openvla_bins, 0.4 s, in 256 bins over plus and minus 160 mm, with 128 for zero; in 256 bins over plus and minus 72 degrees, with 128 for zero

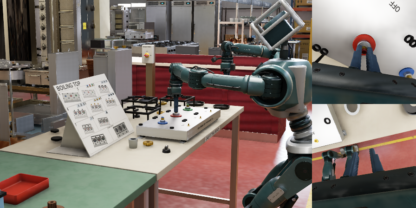R 401 -116 2549, 1 98 19, 40 -18 90, 27. L 103 28 2306, 0 98 19, -2 19 -98, 12. Base. Camera 1362, 0 -98 -18

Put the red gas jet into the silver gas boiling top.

128 128 128 128 128 128 62 128 128 128 128 205 143 18 128 128 128
